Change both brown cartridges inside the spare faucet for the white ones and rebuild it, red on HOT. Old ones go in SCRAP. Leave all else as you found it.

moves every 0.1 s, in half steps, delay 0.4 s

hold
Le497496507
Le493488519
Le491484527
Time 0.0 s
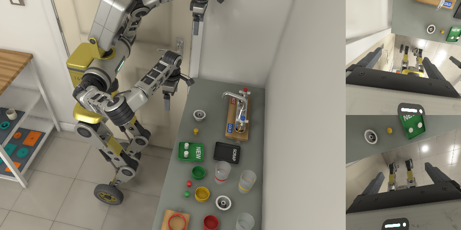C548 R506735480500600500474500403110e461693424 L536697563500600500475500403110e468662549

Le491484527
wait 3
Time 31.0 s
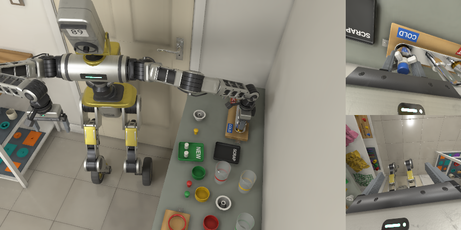C548 R389735435500600500400500502110e325693465 L591782486500600500495500600041e526701470

L503492501502396499500e497512492
L503492501500394500500
L503492501502394499500
L501492502502394499500
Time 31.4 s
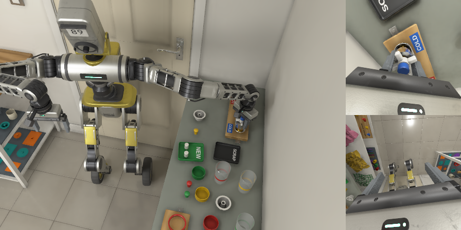C548 R389735435500600500400500502110e325693465 L591782486500600500419500559041e525705467

L501492502500394500500
L501492502500394500500
L501492502500400500500
L501500502500438500500
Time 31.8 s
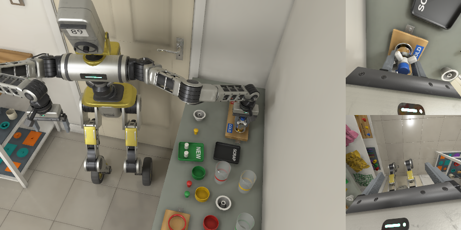C548 R389735435500600500400500502110e325693465 L591782486500600500400500492041e525709466

hold
L498500501
hold
L498496501
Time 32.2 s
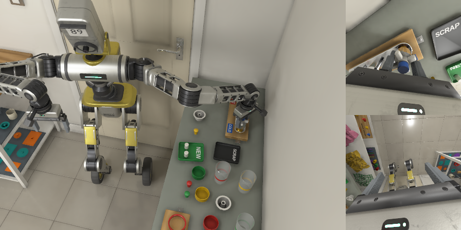C548 R389735435500600500400500502110e325692465 L592781486500600500426500433041e524711464

L500480500500498500500
L498464501
L488464503
L471476507
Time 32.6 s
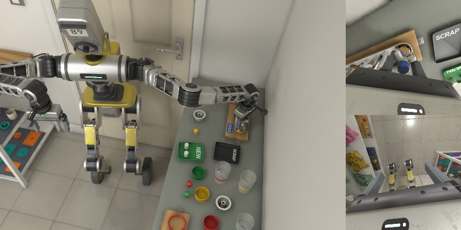C548 R389735435500600500400500502110e325693465 L592781486500600500427500432040e524711464

L445496511
L421516515
L409534518
L410544519
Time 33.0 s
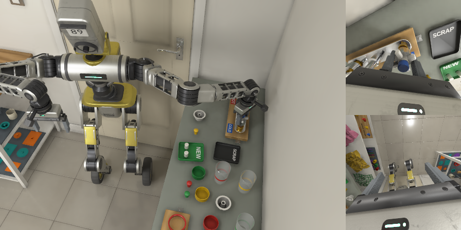C548 R389735435500600500400500502110e325693465 L588775487500600500427500431040e521708463

L427556516
L450560511e486508490
L473550506
L491534501
